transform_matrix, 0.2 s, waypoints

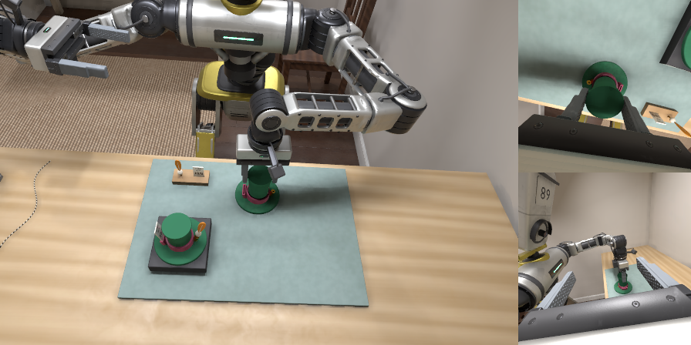R 324 -215 1191, 3 100 -7, 100 -3 6, 110. L 401 76 943, 0 0 -100, 8 -100 0, 58. Base. Camera 845 50 1567, -59 3 -81, -4 100 7
right matrix: -0.061 0.998 0.032 0.324 0.071 -0.027 0.997 -0.215 0.996 0.063 -0.070 1.191; gripper: 0.110
left matrix: 0.997 0.075 0.001 0.401 0.075 -0.997 0.001 0.076 0.001 -0.001 -1.000 0.943; gripper: 0.058
base: 0.000 0.000 0.000

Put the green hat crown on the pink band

left matrix: 0.997 0.075 0.001 0.401 0.075 -0.997 0.000 0.076 0.001 0.000 -1.000 0.939; gripper: 0.048
